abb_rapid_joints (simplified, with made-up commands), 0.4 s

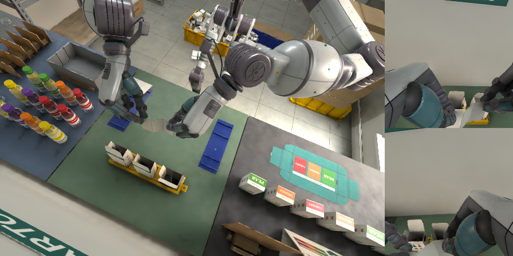R joints 85 30 -44 96 49 -76 72, 862 -39 249, 4 58 -81, 97 -22 -11, 0, tips 21 50 153, 25 66 155, 9 54 81. L joints 104 44 -75 102 58 -58 87, 841 55 246, 8 -57 -82, -97 -22 6, 0, tips 21 -49 153, 25 -65 155, 9 -56 78. Torso joints 450. Base. Camera 1068 157 711, -46 -9 -88, -41 91 12
T_ROB_R: MoveAbsJ [85.1,30.3,-44.3,96.2,49.2,-76.3,72.4], v10, fine, tool0;
T_ROB_R: g_MoveTo 0.0;
T_ROB_R: Set_thumb [20.9,49.8,152.6];
T_ROB_R: Set_index [24.9,65.6,154.7];
T_ROB_R: Set_middle [8.5,54.3,81.4];
T_ROB_L: MoveAbsJ [104.2,43.6,-74.9,101.5,57.8,-58.5,87.3], v10, fine, tool0;
T_ROB_L: g_MoveTo 0.0;
T_ROB_L: Set_thumb [21.3,-48.6,152.5];
T_ROB_L: Set_index [25.1,-64.5,154.6];
T_ROB_L: Set_middle [8.6,-56.2,78.3];
Set_torso [449.6];
Set_base [0.0,0.0,0.0];

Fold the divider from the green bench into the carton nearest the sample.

T_ROB_R: MoveAbsJ [86.1,28.0,-45.6,90.8,48.3,-72.6,69.7], v100, fine, tool0;
T_ROB_R: Set_thumb [22.4,56.8,149.7];
T_ROB_R: Set_index [25.9,56.9,151.6];
T_ROB_R: Set_middle [8.5,55.3,79.4];
T_ROB_L: MoveAbsJ [103.8,41.7,-75.9,98.6,55.7,-56.5,88.1], v80, fine, tool0;
T_ROB_L: Set_thumb [23.5,-55.9,150.4];
T_ROB_L: Set_index [26.1,-56.8,151.8];
T_ROB_L: Set_middle [8.6,-56.2,78.2];
Set_base [-0.1,0.0,0.0];
